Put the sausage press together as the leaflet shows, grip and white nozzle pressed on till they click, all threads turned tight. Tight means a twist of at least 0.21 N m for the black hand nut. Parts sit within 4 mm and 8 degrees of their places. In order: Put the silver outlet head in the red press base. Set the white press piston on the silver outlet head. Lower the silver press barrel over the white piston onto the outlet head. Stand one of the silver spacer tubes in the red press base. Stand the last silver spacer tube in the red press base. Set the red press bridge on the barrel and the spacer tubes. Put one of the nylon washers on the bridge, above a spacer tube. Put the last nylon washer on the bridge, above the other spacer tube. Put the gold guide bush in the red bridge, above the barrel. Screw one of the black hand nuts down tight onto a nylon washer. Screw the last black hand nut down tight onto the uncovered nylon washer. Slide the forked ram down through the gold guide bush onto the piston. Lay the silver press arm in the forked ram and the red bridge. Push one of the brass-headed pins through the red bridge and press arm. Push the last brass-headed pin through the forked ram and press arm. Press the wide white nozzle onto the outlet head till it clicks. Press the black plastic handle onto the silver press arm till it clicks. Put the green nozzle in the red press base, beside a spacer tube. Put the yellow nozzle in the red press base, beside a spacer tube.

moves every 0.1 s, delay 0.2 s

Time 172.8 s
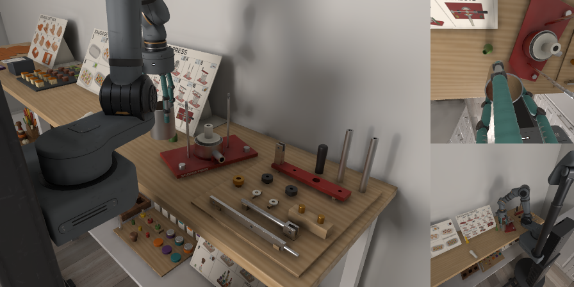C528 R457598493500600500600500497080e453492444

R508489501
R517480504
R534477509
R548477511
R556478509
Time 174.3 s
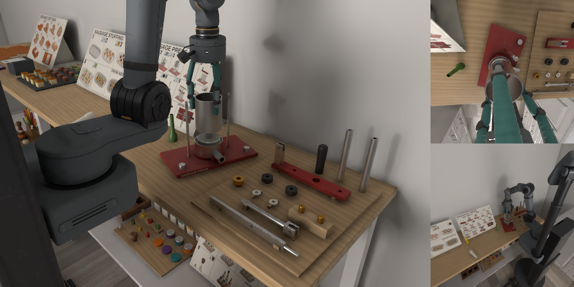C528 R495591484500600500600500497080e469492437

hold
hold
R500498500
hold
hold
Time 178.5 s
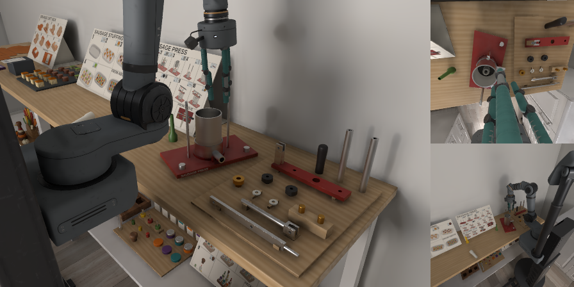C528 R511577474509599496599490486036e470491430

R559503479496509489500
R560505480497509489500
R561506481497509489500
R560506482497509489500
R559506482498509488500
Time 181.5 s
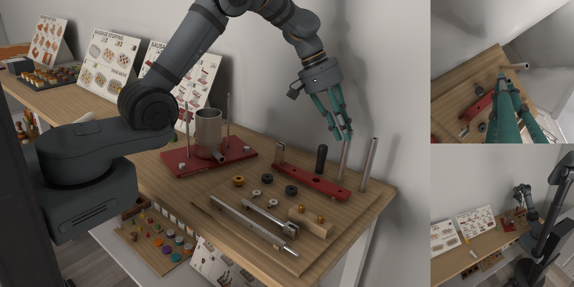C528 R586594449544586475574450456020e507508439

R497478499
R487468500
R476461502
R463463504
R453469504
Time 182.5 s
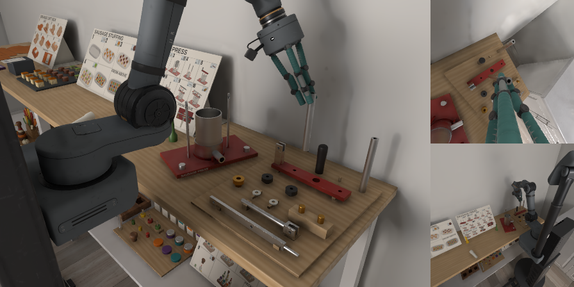C528 R549566451545586475574449455020e476492430

R445483508
R445483511499502501500
R445482514
R447482516
R448481518
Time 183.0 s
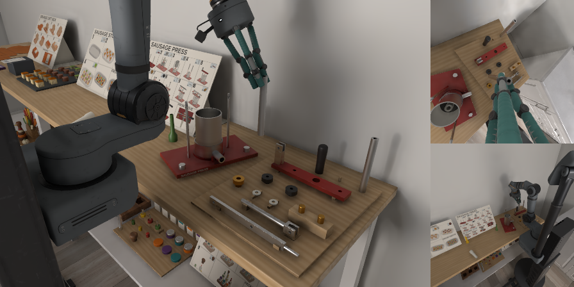C528 R522558455544586475573450455020e458490425

R449480522
R450480525
R452481527
R454482527500501500500
R458486525
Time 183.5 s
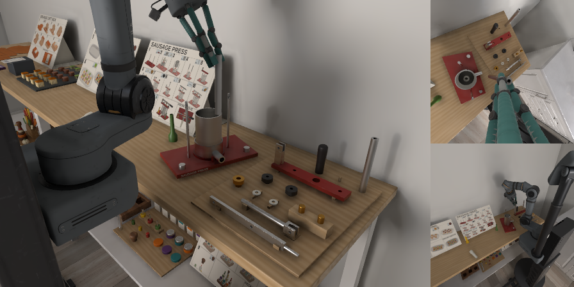C528 R495547467543587475574450454020e448490429

R464490521499501500500
R474496516
R483501512
R492502506
hold
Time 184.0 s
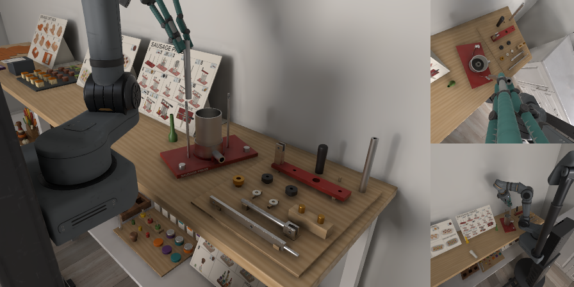C528 R477543477543587474573450454020e442490439

hold
hold
R500500500
hold
hold
hold
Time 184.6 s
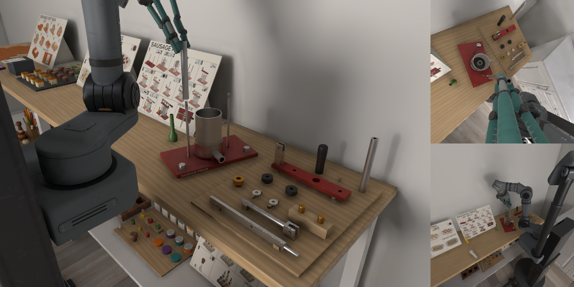C528 R477543478543587474573450454020e441490439

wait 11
R500500499502500500500
R500500499503500500500
hold
R499502500
R499504501
R500505500
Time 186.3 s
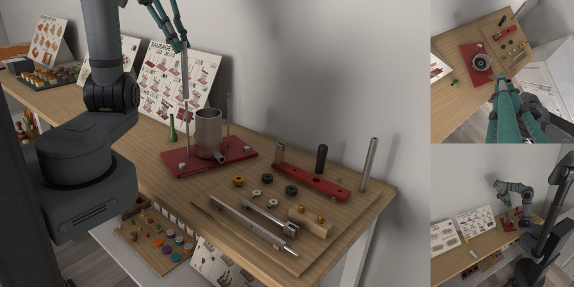C528 R477543477542587476573452452020e442490437

R500505500
R500505500
R500505500
R500506500
R500506500
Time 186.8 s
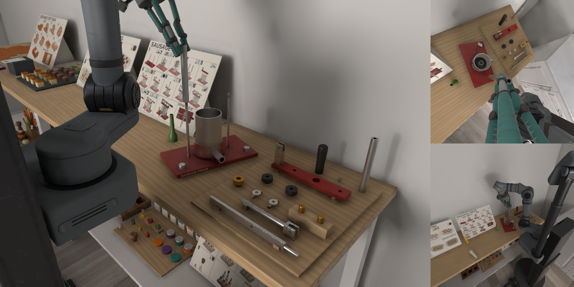C528 R477546477543587476573451452020e442490437

R500505500
R500505500
R500504500
R500503500
R500504500
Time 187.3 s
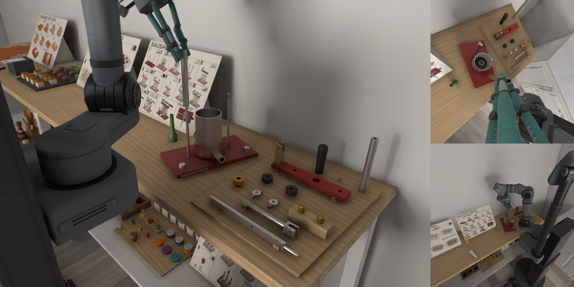C528 R477549477543587476573451452020e442490436

R500505500
R500506500
R501507500
hold
hold
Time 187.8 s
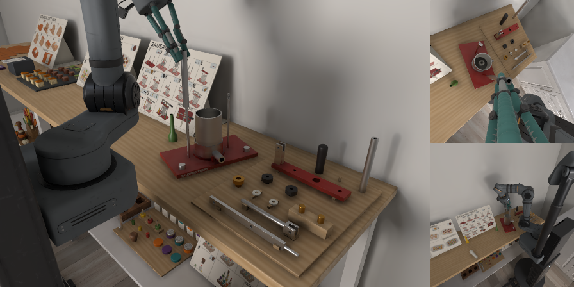C528 R476549477544587476573450453020e442490437

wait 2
R500501500
R500496500
R501490499
R500486499
R499487499
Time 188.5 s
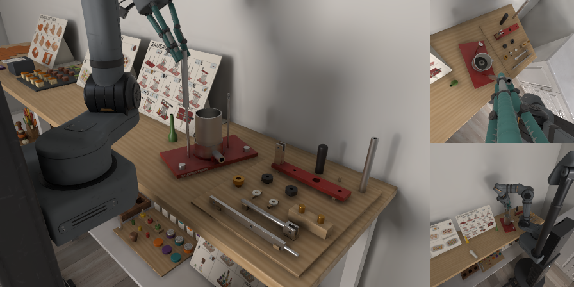C528 R477547477542587476573452452020e442490436

R499489500
R500494501
hold
R500500500
hold
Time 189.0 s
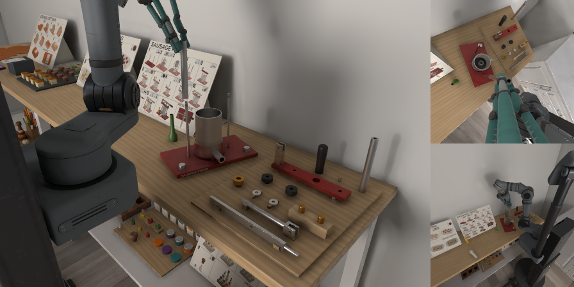C528 R476543477542587476573452452020e441490437

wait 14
R500501500
R501503500501500499500
R501504500
R500505500
R499505500
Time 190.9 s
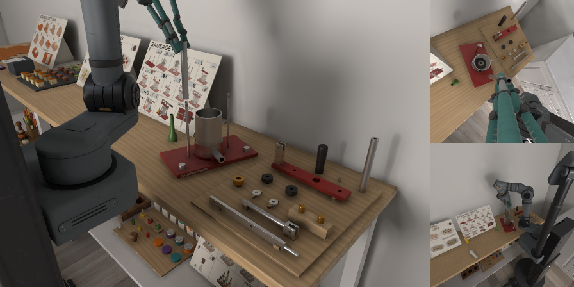C528 R477544477543587477573451452020e441490436

R500505500
R500506500
R500506500
R500506500
R500505500
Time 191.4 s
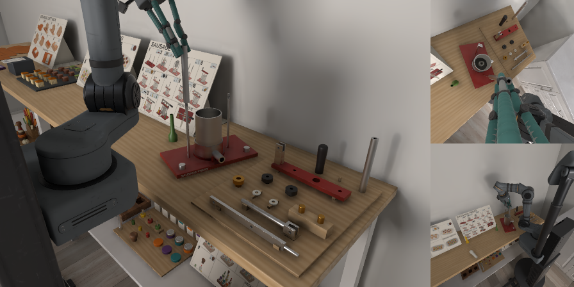C528 R477547477543587477573451452020e442490436

R500505500
R500504500
R500503500
R500504500
R500505500
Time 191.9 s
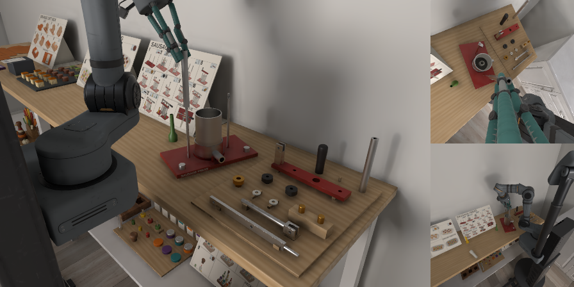C528 R477549477543587477573451452020e442490436

R500506500
R500507500
hold
hold
hold
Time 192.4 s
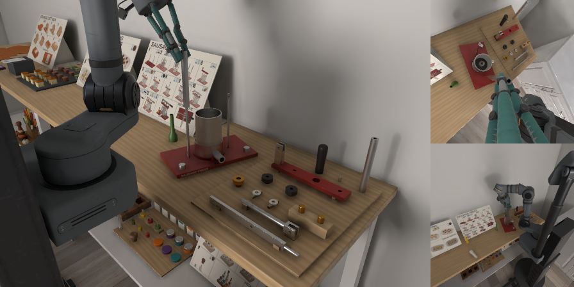C528 R476550477544587477572451452020e442490436

hold
hold
R500499500
hold
hold
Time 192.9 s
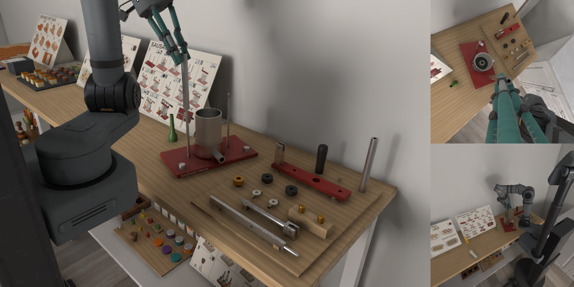C528 R477551477543587477573451452020e442490436

hold
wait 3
R500508500
R500517500
R500521500
R500522500
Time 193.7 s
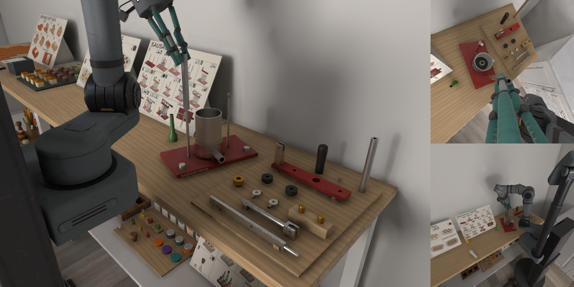C528 R477555477543587477573451452020e442490436

R500522500
R499523500
R499523500
R500522500
R500522500
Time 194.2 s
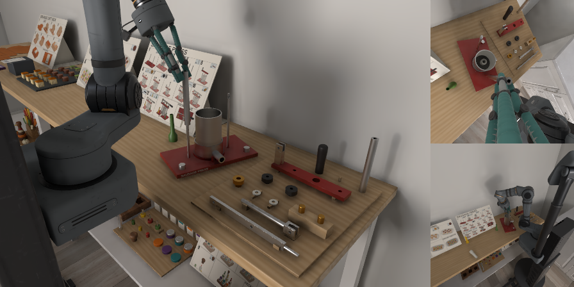C528 R477566477544587476572450452020e443490437

R500522500
R499522500
R500522500
R500522500
R500522500
